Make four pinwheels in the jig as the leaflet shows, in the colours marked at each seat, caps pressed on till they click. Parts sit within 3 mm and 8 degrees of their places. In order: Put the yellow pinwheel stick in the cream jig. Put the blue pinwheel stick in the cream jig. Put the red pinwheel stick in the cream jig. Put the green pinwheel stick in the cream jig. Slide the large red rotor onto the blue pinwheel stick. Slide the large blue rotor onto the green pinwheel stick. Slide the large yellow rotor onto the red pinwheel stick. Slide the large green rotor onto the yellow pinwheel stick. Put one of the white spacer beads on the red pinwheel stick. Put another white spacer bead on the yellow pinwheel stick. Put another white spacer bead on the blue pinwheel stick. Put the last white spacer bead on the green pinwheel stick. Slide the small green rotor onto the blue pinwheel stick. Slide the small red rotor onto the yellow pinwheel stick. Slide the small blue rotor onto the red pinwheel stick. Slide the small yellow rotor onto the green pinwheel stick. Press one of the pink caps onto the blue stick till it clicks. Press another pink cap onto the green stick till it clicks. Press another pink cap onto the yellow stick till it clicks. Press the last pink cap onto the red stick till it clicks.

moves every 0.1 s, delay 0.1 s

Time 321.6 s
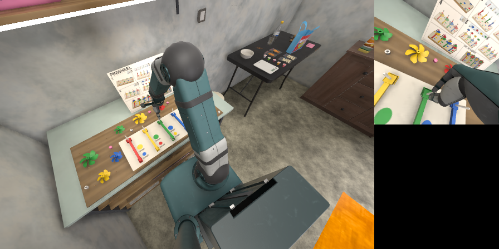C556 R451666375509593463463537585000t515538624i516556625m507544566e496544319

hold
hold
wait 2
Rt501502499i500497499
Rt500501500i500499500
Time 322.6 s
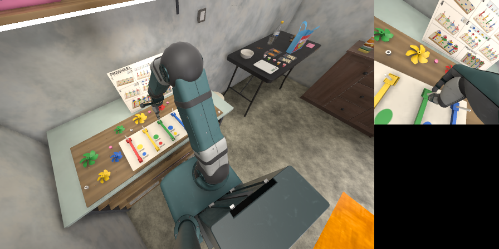C556 R450666375509593463463537585001t515535624i516559625m507544566e495545319

Rt500495500
Ri500501500m500500502
Rm500500502
hold
Rm500500502
Rm500500502
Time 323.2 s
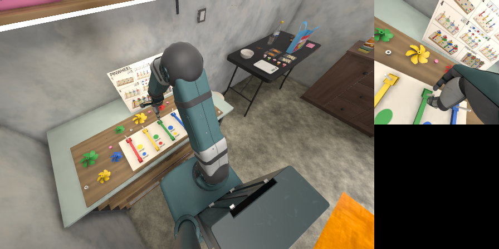C556 R450666375509593463463537585010t515529624i515565626m507544570e495545319

hold
Rm499500502
Rm499500502
hold
Rm500500502
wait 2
Rt500499500i499502500
Rt500491502i499512502
Rt500476502i499527501
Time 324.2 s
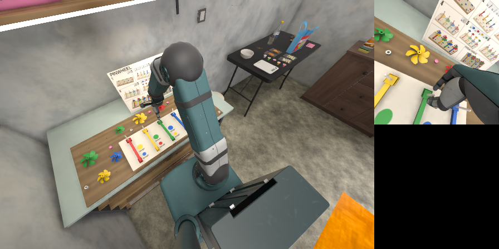C556 R450666375509593463463537585011t515529624i515565626m506544574e495545319

Rt500466500i499534499
Rt501467497i501530496
hold
hold
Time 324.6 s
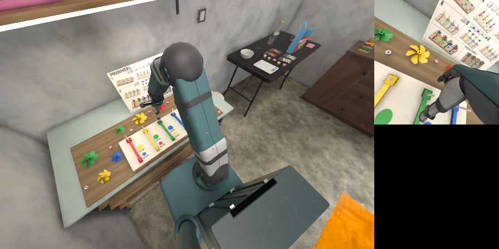C556 R450666375509593463463537585064t515494625i514602625m506544574e495545319

hold
hold
R504498501500501500500t500511501i500488500
R509495503501502501500
R516492505502503501500t500513500i500488499
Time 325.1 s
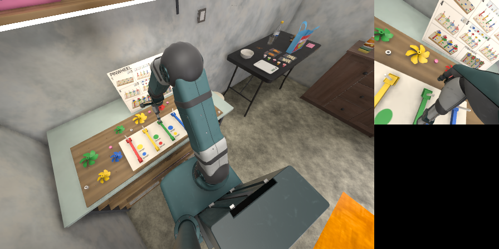C556 R451666375509593463463537585068t516490624i515601625m506544574e496544319

R522489507503503501500t500510496i500489487
R528488510504504501500t500511490i501488483
R533487511504506501500t500513483i501490484
R536488512504507501500t500510486i501491492
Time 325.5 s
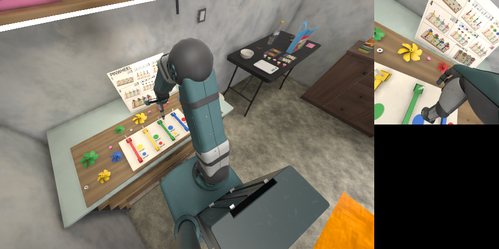C556 R459662378506594467467533588041t516506621i516581615m506544574e501541316

R537489513505507501500t501511491i501490498
R538495513505507501500t501511496i501488500
R538500513505507500500t501510499i500495500
R538507513505506500500t501509499i501495500
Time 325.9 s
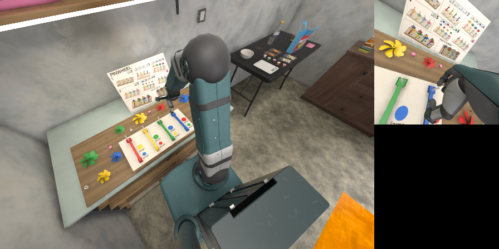C556 R473658383501596473475526593021t517520607i517569608m506544574e508538313

R538512512505506500500t499498499i500499499m500500499
R538515512505507500500t499497500i500498500m500499500
R538516512505507500500t500499500i500499500
R538516512505507499500m500500501
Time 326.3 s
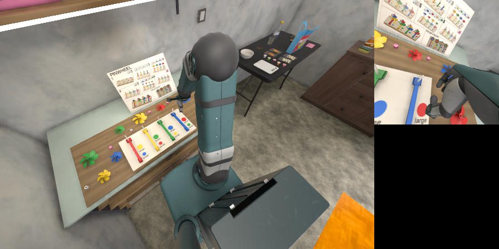C556 R488662388498598480484520597015t517524606i517566607m506544574e512539316

R538516512505507499500t501504500
R538517512505506499500t500501500
R538517512505506499500t500502499i500497499m500500498
R538517512505506499500t500503500i500499500m500501500
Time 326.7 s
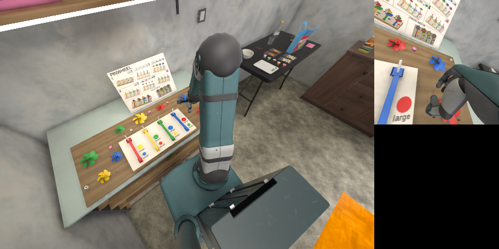C556 R503669393497599487494513599012t517527606i518565608m506543574e516541322

R537516512505506498500t500502499i500498499m500500499
R536516511505506498500t501502501i500501501m500500501
R535516511505506498500t500501500
R532514509505505498500
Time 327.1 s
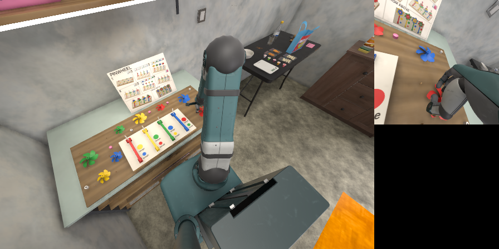C556 R517676398498600494503507600009t517529606i518564607m506544573e521546329

R528512508504504498500
R521509506503503499500
R515506504502502499500
R508503502
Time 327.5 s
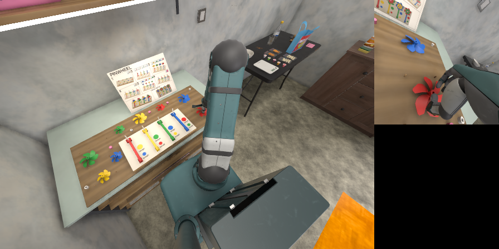C556 R528681402499600499510501600009t517530606i518565608m506543574e526550335

hold
hold
R501500500
hold
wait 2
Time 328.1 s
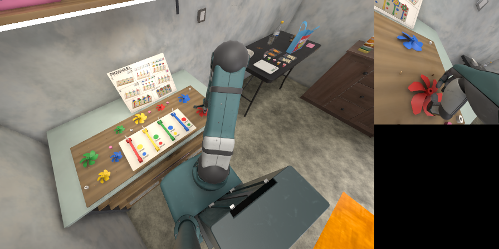C556 R530682403500600500510500599009t517530606i518565608m506543574e527550335

R499502500
R497504500
R496507501
R496509501500499500500
R498508501
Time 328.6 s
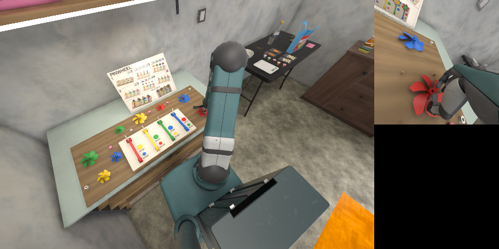C556 R529684403500600500510500599009t517530606i518565608m506543574e527551337

R499505500t500505501i500495500
R500503500
Rt500504500i500495499
R500502500t500498500i500495500
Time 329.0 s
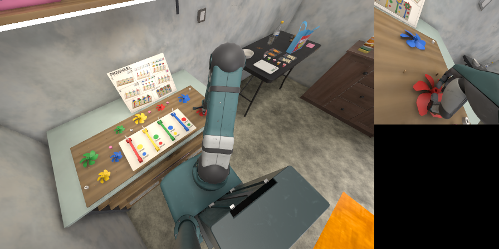C556 R529686403500600500509500600005t517532607i518561608m506543574e526553339

Rt500498499i500499499
Rt501501499i501498499m500500499
R500500499t501505497i501497498m500500497
R500495499
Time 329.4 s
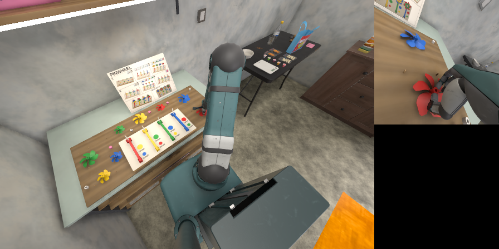C556 R529686403500600500509500600004t518532606i519559607m506543574e526553339

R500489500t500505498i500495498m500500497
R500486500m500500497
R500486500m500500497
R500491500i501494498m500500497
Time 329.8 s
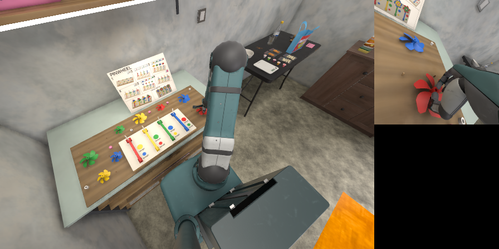C556 R529682403500600500509500600003t518534606i518559607m506544570e526551336

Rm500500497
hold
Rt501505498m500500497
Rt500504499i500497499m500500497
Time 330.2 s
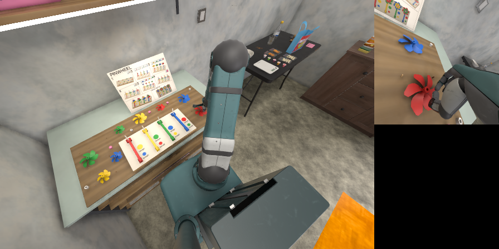C556 R529680403500600500509500600000t518537604i519554606m506543566e526549334

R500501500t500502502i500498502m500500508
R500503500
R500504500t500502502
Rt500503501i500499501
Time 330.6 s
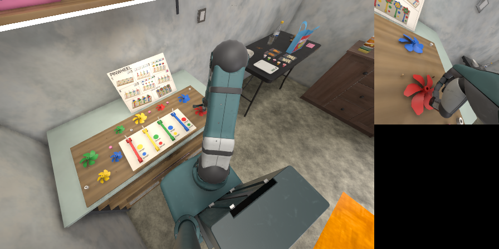C556 R529681403500600500509500600000t518539606i519552607m507543572e526550335

Rt500504500
Rt500500499i500499499
Rt500498499i500500499
Rt500494500i499506499
Rt500491502i499511500
Rt500491500i499511500
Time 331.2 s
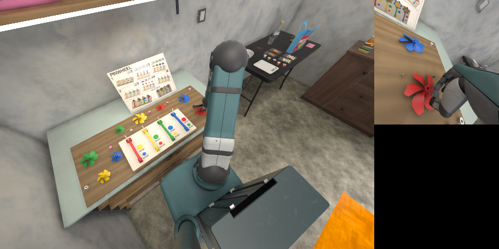C556 R529682403500600500509500600000t518538606i519553608m506543574e526550335

Rt500494500i499507500
hold
R501501500
R503501500500501500500
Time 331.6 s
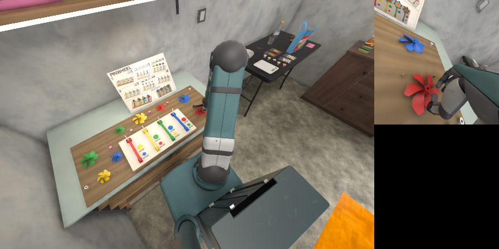C556 R529682403500600500509500600009t518530607i518564608m506543574e526550335

R504501499
R504501499500501500500
R503501499
hold
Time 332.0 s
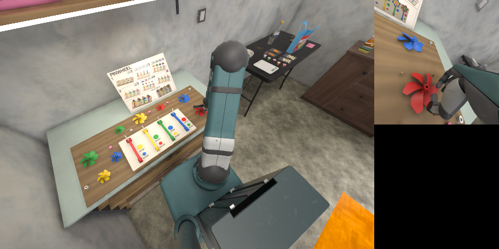C556 R530682403500600500510500599009t518530607i518564608m506543574e527550335

hold
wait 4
R496500501500499500500
R493500502500498500500
R491500503500498500500
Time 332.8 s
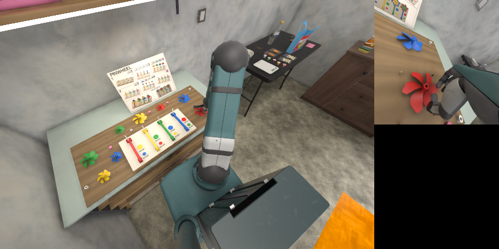C556 R530682403500600500510500599009t518530607i518564608m506543574e527550335

R491500503500498500500
hold
R497501500
hold
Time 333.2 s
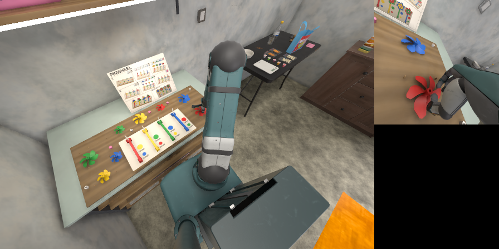C556 R527682404500600500507500600009t518530607i518564608m506543574e525551336

hold
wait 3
R499501500
R497503500500499500500
R495507500
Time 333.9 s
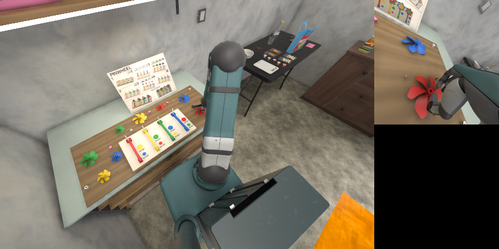C556 R526683404500600500507500600009t518530607i518564608m506543574e525551336

R495509500500499500500
R497507501
R498504500t500505500i501495500
R499503500
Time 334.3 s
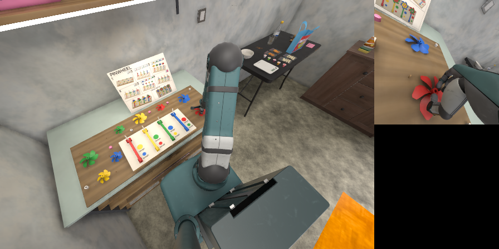C556 R525686404500600500506500600009t518530607i518564608m506543574e525553338

hold
Rt500498499i499500500
Rt500500498i500498499m500500499
Rt500503498i500496498m500500497
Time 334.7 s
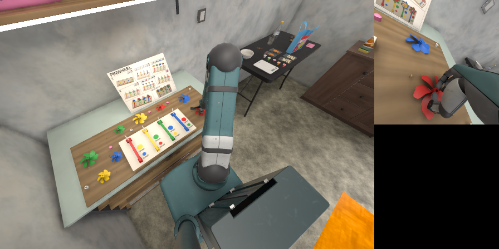C556 R524686404500600500506500600004t518533607i518561608m506543574e524553339

R500500500t501505498i501496498
R500495500m500500497
R500489500t501505498i501495498m500500497
R500485500m500500497
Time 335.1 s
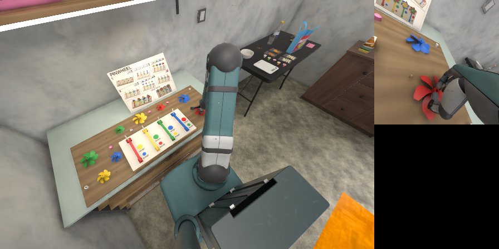C556 R524686404500600500506500600003t518533606i518560607m507544571e524553338

R500486499m500500497
R500492500m500500497
R500497500
Rm500500497
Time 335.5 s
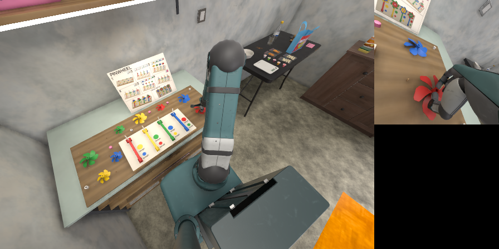C556 R524681404500600500506500600003t518533606i518560607m507544567e524550335

hold
R499499500
R495497499500499500500m500501498
R488494497500497500500
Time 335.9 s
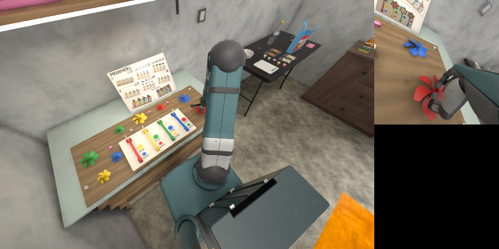C556 R524680404500600500506500600003t518534606i518560607m507544564e524550334

R477488494500494500500
R467482492500492500500
R459478490500490500500
R455477490500489500500
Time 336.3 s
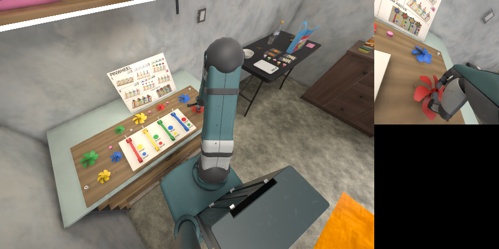C556 R516676402500600500499500600003t518534606i518560607m507545563e521546330

R453477489500489500500
R453478489500489501500
R452479488499489501500
R451482488499489500500
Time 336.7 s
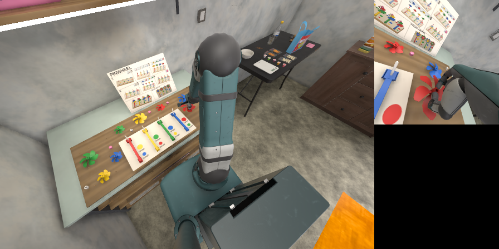C556 R498666397500600501483499598003t518534606i518560607m507545563e515541321

R452489489500489500500
R456496490500490501500
R466500492500492501500
R478501494500495500500
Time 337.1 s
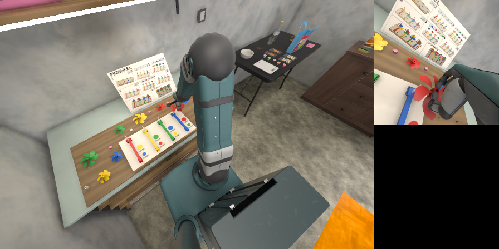C556 R480661393500600500468500595003t518534606i518560607m507545563e510539316

R488501496
hold
hold
R499500500500500500500
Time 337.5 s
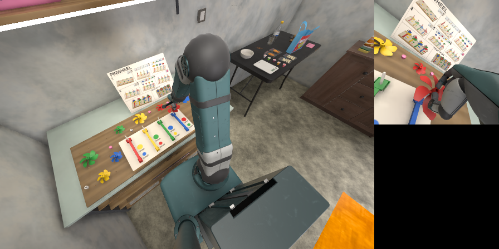C556 R474662391500600500463500593003t518534606i518560607m507545563e508539316

hold
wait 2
R500502500
R500506500
R500513500
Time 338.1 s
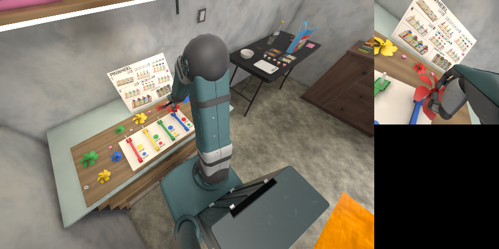C556 R474662391500600500463500593003t518534606i518560607m507545563e508539316

R500520500
R500527500
R500530500
R500525500
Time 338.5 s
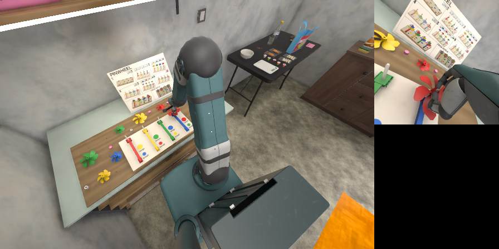C556 R474671391500600500463500593003t518534606i518560607m507545563e505543322

R500516500
R500507500
hold
hold
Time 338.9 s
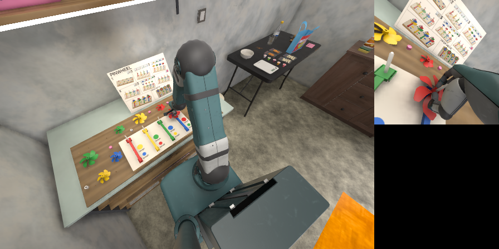C556 R474677391500600500463500593003t518534606i518560607m507545563e503547328

Rt501504499
R500501501t500502499i500498499
Rt500499500i500501500
Rt500498500i500503500
Rt500496501i500504500
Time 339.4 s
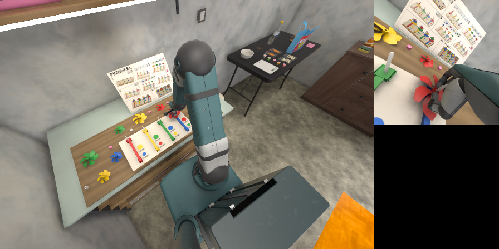C556 R474677391500600500463500593004t518533606i518560607m507545563e503547328

R500501500
R500500500t500498500
R500495500
R500487500
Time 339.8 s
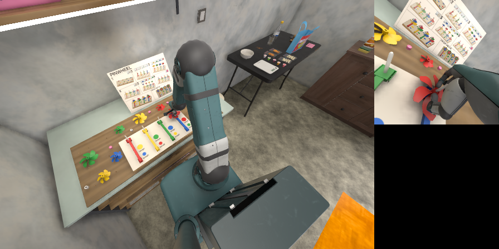C556 R474677391500600500463500593009t518530606i518563607m507545563e503547328

R501475502m500499504
R503469505500501500500m500498507
R507476514500503500500m500499509
R511490525499505500500i499501501
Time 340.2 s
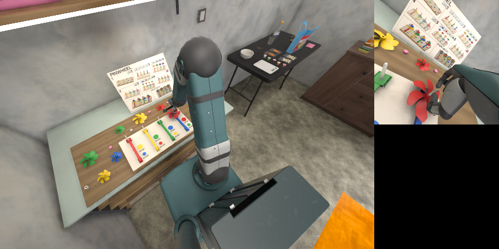C556 R474668392500600500464500593009t518530606i518564607m507543566e506543321

R515505535499506500500m500501505
R518514542500506500500
R520519544501506500500
R521520545501506500500t500500501
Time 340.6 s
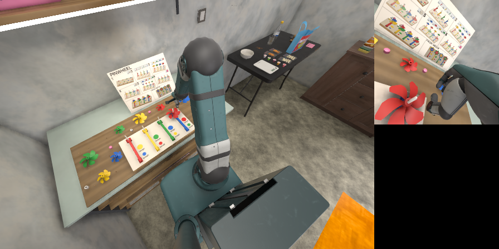C556 R480668405500600499471501596009t518530606i518565608m507544573e507546328

R522520545500506500500
R522519544500506500500
R520518542501505500500
R518517538501505500500
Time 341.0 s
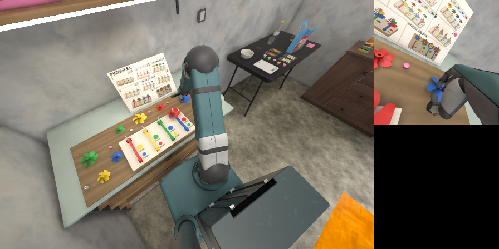C556 R488677424500600499480501598009t518530607i517565608m507544574e509557341

R514513529
R510508519501502500500
R505503509
hold
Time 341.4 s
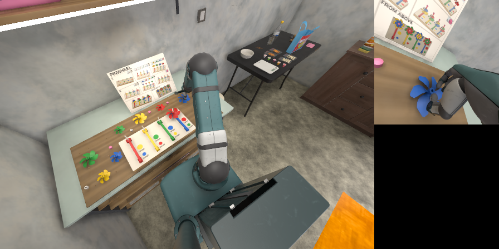C556 R493682436500600499485501599009t518530607i517565608m507544574e511565349

hold
hold
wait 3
R499502500
R497504500
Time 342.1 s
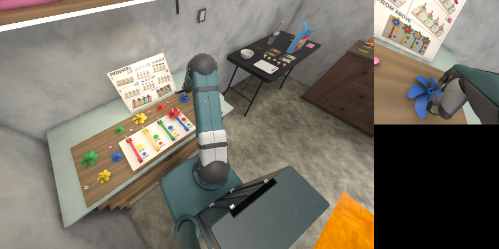C556 R494682437500600500485500599009t518530607i517565608m507544574e511566349

R496507499500499500500
R496509499
R497508499
R498505500t500505500i501495500
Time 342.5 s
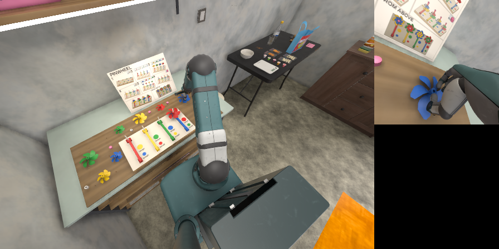C556 R492685437500600500484500599009t518530607i517565608m507544574e510567350

hold
R500502500i501495500
Rt499498500i500495500
Rt500499499i500499499
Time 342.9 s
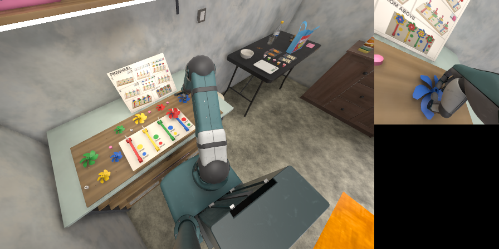C556 R492686437500600500484500599004t518533607i518561608m507544574e510568351

Rt500501498i500497498m500500498
R500500500t501505497i501497498m500500497
R500495500
R500489500t501505499i501495499m500500497
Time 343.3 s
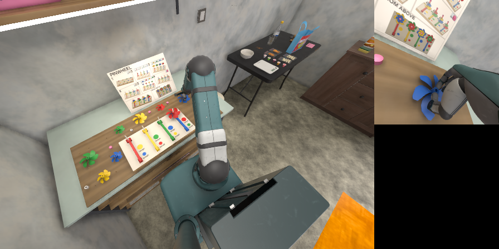C556 R492686437500600500484500599004t518533606i518559607m507544572e510568351

R500486500t500505499m500500497
R500486500m500500497
R500491500t500506498i501494498m500500497
hold
